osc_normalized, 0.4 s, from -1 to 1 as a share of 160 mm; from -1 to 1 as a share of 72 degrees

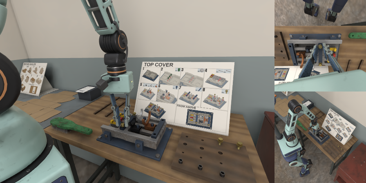R 343 50 81, 0 0 -100, -51 86 0, 22. Base. Camera 53 -311 360, 68 64 -34, 67 -74 -6

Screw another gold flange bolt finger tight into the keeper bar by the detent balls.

[0.003, -0.001, 0.001, 0.004, 0.003, 0.684, 0.68, 0.000, 0.000, 0.000]
